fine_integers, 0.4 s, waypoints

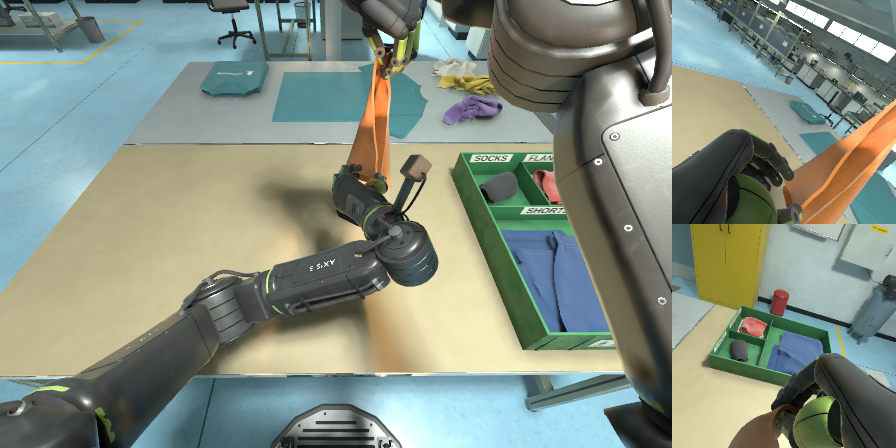R 591 -78 1261, 33 -6 -94, -18 -98 0, 0, tips 13 46 121, 21 56 125, 3 57 126, -12 50 122, -27 52 110. L 513 -58 1091, 88 -34 -35, -36 -93 -1, 25, tips 15 -27 124, 21 -66 125, 4 -68 125, -12 -67 121, -28 -69 109. Base. Head 0 50. Camera 101 0 1438, 64 0 -77, 0 -100 0
59104,-7826,126102,30495,-2759,5313,0,1287,4647,12135,2090,5561,12545,325,5739,12554,-1237,4965,12199,-2713,5200,10958,51285,-5847,109056,23798,-4505,16612,2514,1511,-2709,12403,2136,-6615,12521,402,-6831,12501,-1241,-6728,12142,-2793,-6921,10912,0,0,0,12,8719

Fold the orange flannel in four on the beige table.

59092,-7816,126141,30484,-2761,5314,0,1986,7378,10621,1969,3518,11591,455,4635,12055,-1237,5038,12198,-2703,5198,10958,51736,-6372,109066,23964,-4193,16681,2527,1519,-2643,12406,2118,-6692,12520,403,-6727,12500,-1244,-6749,12145,-2784,-6948,10911,1,-3,-1,2,8721
